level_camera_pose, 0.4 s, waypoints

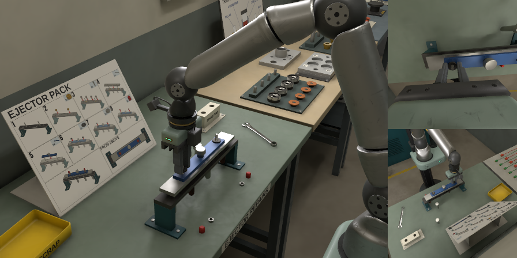R -21 654 942, 0 100 0, 52 0 86, 23. Camera 795, 1 50 86, 100 -1 0
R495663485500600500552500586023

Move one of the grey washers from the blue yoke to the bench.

R497656486500600500552500585000
